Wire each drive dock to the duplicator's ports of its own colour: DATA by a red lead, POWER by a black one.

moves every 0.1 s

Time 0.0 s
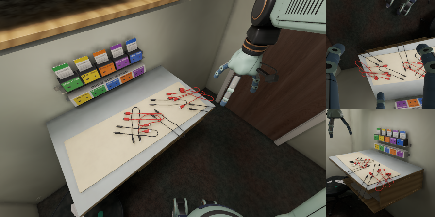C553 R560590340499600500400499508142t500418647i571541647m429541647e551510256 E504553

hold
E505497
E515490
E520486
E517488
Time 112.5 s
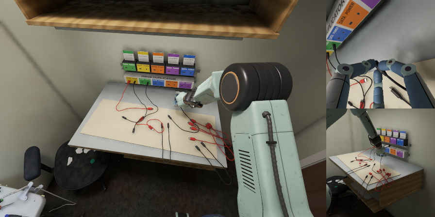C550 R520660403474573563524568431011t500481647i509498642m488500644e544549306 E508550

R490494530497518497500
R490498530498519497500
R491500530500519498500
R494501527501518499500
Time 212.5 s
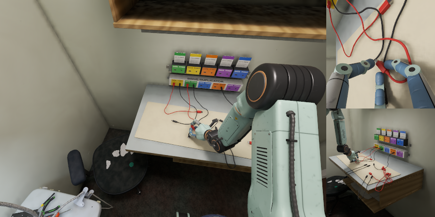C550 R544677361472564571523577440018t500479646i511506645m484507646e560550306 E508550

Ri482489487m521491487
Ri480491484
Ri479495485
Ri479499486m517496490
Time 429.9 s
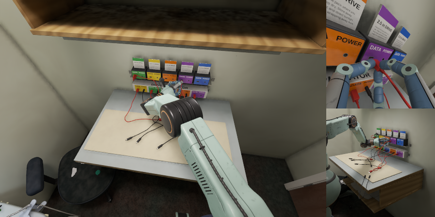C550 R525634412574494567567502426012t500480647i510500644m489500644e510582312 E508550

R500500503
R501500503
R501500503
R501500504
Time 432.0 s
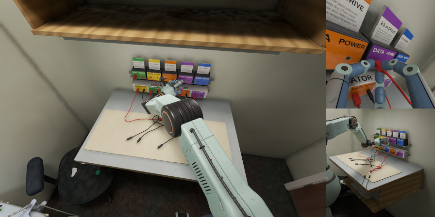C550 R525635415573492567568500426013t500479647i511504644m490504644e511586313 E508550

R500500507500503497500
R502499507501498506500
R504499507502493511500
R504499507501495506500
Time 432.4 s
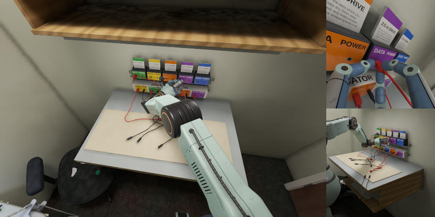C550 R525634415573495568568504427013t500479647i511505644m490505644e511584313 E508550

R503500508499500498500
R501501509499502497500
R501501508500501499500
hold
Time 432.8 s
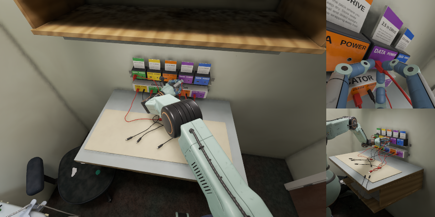C550 R525635416574495567567502426014t500479647i511505644m490505644e511585313 E508550

hold
R502499507501498504500
R501499507501496507500
R502500507500496505500
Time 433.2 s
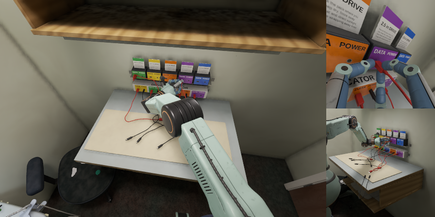C550 R525634416572498569569506428013t500479647i511504644m490505644e511583313 E508550

R503501506500497500500
R501501505499500493500
R500501506498504487500
R500501506499505490500
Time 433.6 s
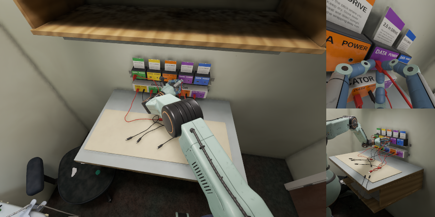C550 R525635416573493568568499427013t500480646i511504644m490504644e511586313 E508550

R501500506500503497500
R502499505501498505500t500498501
R503498505502494510500t500497502
R502499506501496506500
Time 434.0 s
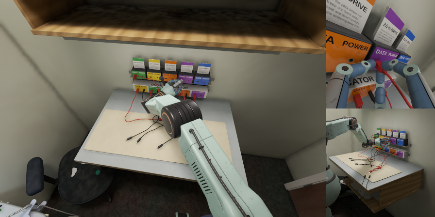C550 R525635416572495569569503428012t500480646i511504644m490505644e511584313 E508550

R502500506499500499500
R501500507499501497500t500498500
R501500506500501499500t500497500
R502500506t500496500
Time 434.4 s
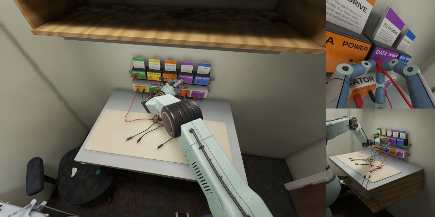C550 R525635417573495568568502427012t500480646i511504644m490505644e511585313 E508550

Rt500495501
Rt500495501
Rt500495502
hold
R501500504
R501500502
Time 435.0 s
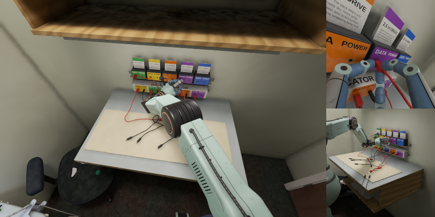C550 R525635416573495568568502427013t500479646i511503644m490504644e511585313 E508550

R500500500
R500500499
hold
hold
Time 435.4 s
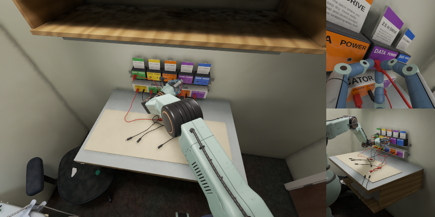C550 R525635415573495568568502427014t500477647i511502644m490502644e511584312 E508550

R500500503
R500500505
hold
hold
Rt500501500i498501497m503501497
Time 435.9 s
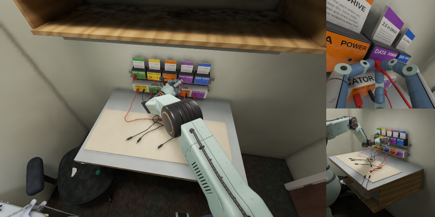C550 R525635416573495568568502427013t500478646i511502644m490503644e511585313 E508550

Rt500503501i510506499m490506499
Rt500503500i510506498
Rt500501501i510505498m489504498
Rt500497501i508504500m492504499
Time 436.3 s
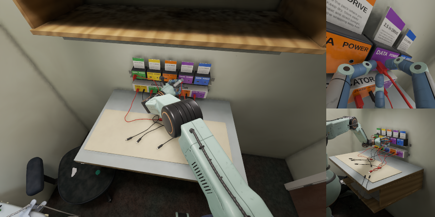C550 R525635416573495568569502427024t500483646i520508641m481508642e511585312 E508550

Rt500494502i503501501m497502501
Rt500491502i500500502m500500502
Rt500488502m502499501
Rt500486502
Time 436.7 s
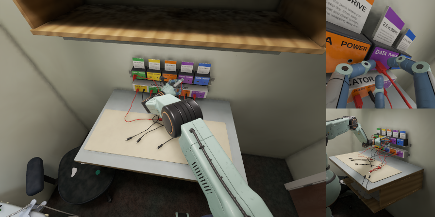C550 R525635416573495568568502427029t500480645i523509643m478509643e511585313 E508550

Rt500485503i499499500
Rt500486504
Rt500488505
R499500502t500500502i500504504m499504504
R497500500
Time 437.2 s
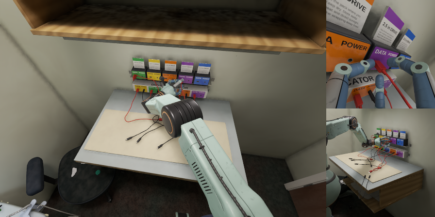C550 R525635416573495568569502427031t500479646i522511645m478512645e511585313 E508550

R493500496i499503503m500502503
R488500488t500499500i496499500m503499500
R483500480t500501499i498499499m501499499
R481500471t500505498i494497498m505497498
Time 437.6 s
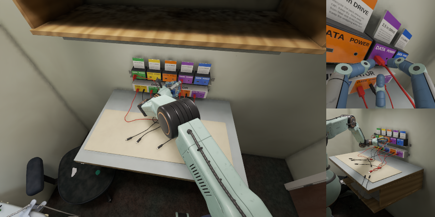C550 R519635409573495569569502427029t500479646i520511646m479512646e508582311 E508550

R480500464t500499500i498499500m502499500
R483500458t500503499i495497498m505498499
R486500457t500507497i490494495m510495496
R493500472t500498501i502501501m500500501
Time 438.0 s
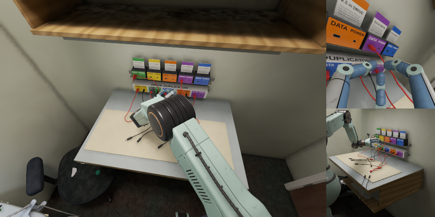C550 R512635392572494569569502428014t500485644i512507643m487508644e502573305 E508550

Ri505503503
R500500500
hold
R500500498
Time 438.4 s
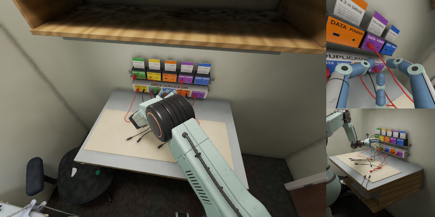C550 R512635391573494568569502427026t500479647i518511647m482510646e501573304 E508550

R501501490498498499500
R501502482496495497500
R501502483493491495500
R501501488491488494500
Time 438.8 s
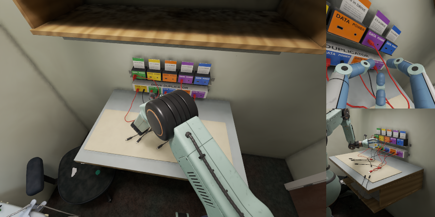C550 R512635385565496576576493435026t500479647i518511647m482510646e502567302 E508550

R501500491490487493500
R501500492489486494500
R501501492489486494500
R502500491489486494500
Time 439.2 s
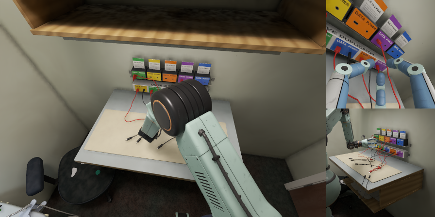C550 R512636382548504588586476455026t500479647i518511647m482510646e506556299 E508550

R502500490489486495500
R502500490489485496500
R502501490489485496500
R502500490489486496500
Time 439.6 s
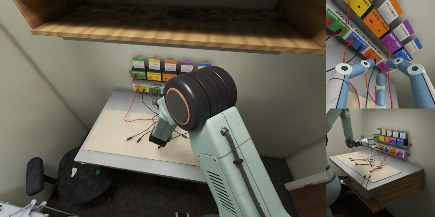C550 R512636378528517595591465479026t500479647i519511647m482510646e513546296 E508550

R501500489489485495500
R502500489490484495500
R502501489490485496500
R502500489490485496500
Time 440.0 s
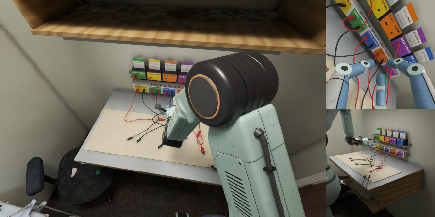C550 R512637373508530595590457506026t500479647i519511647m482510646e522537291 E508550

R502500488490485495500
R503501488490484494500
R504502488491484494500
R504502488492484493500
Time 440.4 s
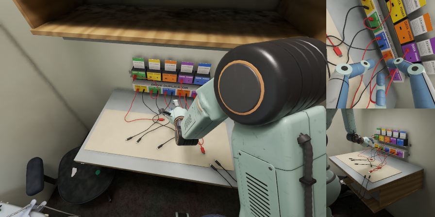C550 R513638367489543590582452533026t500479647i519511647m482510646e531530287 E508550

R504502489492484492500
R504503489492485492500
R505503489493485491500
R506503490494485490500
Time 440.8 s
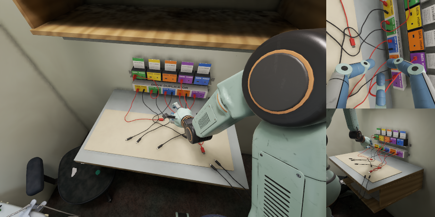C550 R514640362476554580565447555026t500479647i519511647m482510646e539525282 E508550

R506503491494485490500
R506504491495485489500
R506504492496486488500
R506504493496486488500
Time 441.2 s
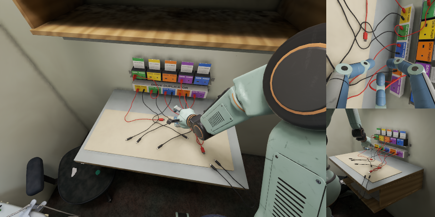C550 R517641358470564570542443571026t500479647i519511647m482510646e543522279 E508550

R505504493496486488500
R506504493496487488500
R506504494497487487500
R506504495497487487500
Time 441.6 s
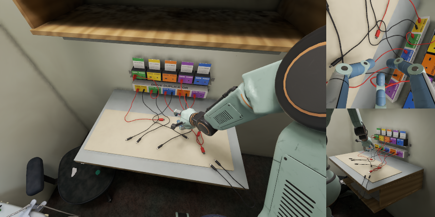C550 R519644355469574560515441579026t500479647i519511647m482510646e545521277 E508550

R506504495497487487500
R506504495498487487500
R506505495499487486500
R505504495499487486500
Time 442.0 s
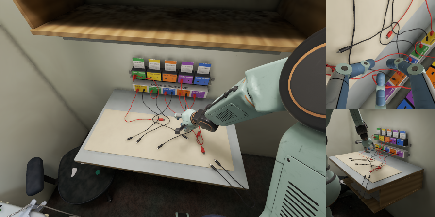C550 R522646352474581553487443581026t500479647i519511647m482510646e546520276 E508550

R505504495499487486500
R505504495499487487500
R505504495499487486500
R504504496499487486500
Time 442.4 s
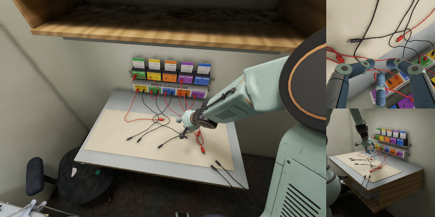C550 R524647350480586547463449578026t500479647i519511647m482510646e545520275 E508550

R504504496499487486500
R505504495499487486500
R505504495499488487500
R505505495499487486500
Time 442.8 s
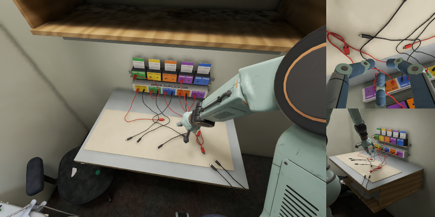C550 R527649348491590543437461567026t500479647i519511647m482510646e543520275 E508550

R505505496498487486500
R505504496497487487500
R505504495496486487500
R505504495497486487500
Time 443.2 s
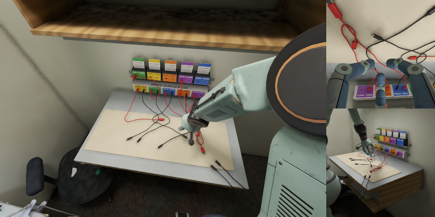C550 R529651346501592538418478553026t500479647i519511647m482510646e542521276 E508550

R504505496498487487500
R504505496498487487500
R504504496498487487500
R505504496498487486500
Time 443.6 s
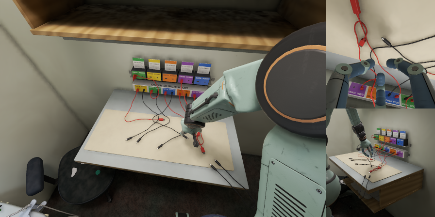C550 R532653344511592537407497536026t500479647i519511647m482510646e539521277 E508550

R504505496498487486500
R504505497498487487500
R504505497499487487500
R504505496499487487500
